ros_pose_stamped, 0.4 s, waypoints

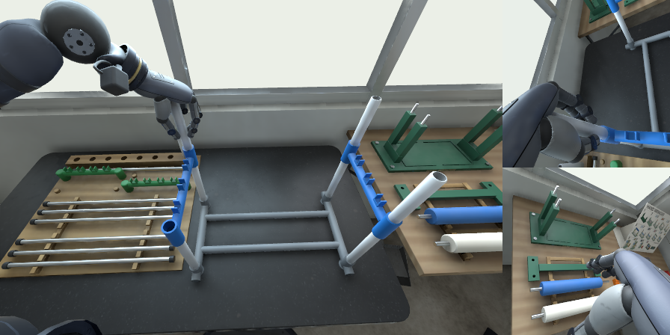R 381 -440 343, 0 0 -100, 88 -48 0, 96, tips 15 -12 123, 21 106 124, 4 106 125, -13 107 122, -28 104 102. L 475 192 315, -2 6 -100, -61 79 6, 13, tips 16 -32 124, 24 -59 125, 6 -61 125, -10 -42 56, -22 -42 51. Base. Head 6 49. Camera 128 8 610, 66 6 -75, 10 -100 0
right_pose: {position: {x: 0.3807, y: -0.4397, z: 0.3433}, orientation: {x: -0.861, y: -0.509, z: 0.001, w: 0.001}}
right_gripper: {position: 0.0960}
right_thumb: {thumb_x: 0.0149, thumb_y: -0.0120, thumb_z: 0.1231}
right_index: {index_x: 0.0211, index_y: 0.1056, index_z: 0.1242}
right_middle: {middle_x: 0.0040, middle_y: 0.1063, middle_z: 0.1253}
right_ring: {ring_x: -0.0125, ring_y: 0.1067, ring_z: 0.1216}
right_little: {little_x: -0.0281, little_y: 0.1044, little_z: 0.1022}
left_pose: {position: {x: 0.4752, y: 0.1921, z: 0.3149}, orientation: {x: 0.322, y: -0.946, z: -0.030, w: 0.001}}
left_gripper: {position: 0.0128}
left_thumb: {thumb_x: 0.0156, thumb_y: -0.0321, thumb_z: 0.1245}
left_index: {index_x: 0.0238, index_y: -0.0592, index_z: 0.1255}
left_middle: {middle_x: 0.0063, middle_y: -0.0606, middle_z: 0.1254}
left_ring: {ring_x: -0.0099, ring_y: -0.0424, ring_z: 0.0561}
left_little: {little_x: -0.0218, little_y: -0.0417, little_z: 0.0507}
base: {forward: 0.0000, left: 0.0000, turn_left: 0.000}
head: {pan: 0.098, tilt: 0.851}

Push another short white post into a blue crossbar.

right_pose: {position: {x: 0.3806, y: -0.4398, z: 0.3433}, orientation: {x: -0.858, y: -0.513, z: 0.000, w: 0.002}}
left_pose: {position: {x: 0.4749, y: 0.1919, z: 0.3103}, orientation: {x: 0.322, y: -0.946, z: -0.029, w: -0.004}}
left_gripper: {position: 0.0000}
left_thumb: {thumb_x: 0.0156, thumb_y: -0.0418, thumb_z: 0.1210}
left_index: {index_x: 0.0233, index_y: -0.0563, index_z: 0.1247}
left_middle: {middle_x: 0.0061, middle_y: -0.0555, middle_z: 0.1230}
left_ring: {ring_x: -0.0100, ring_y: -0.0425, ring_z: 0.0559}
left_little: {little_x: -0.0214, little_y: -0.0417, little_z: 0.0506}
head: {pan: 0.100, tilt: 0.850}
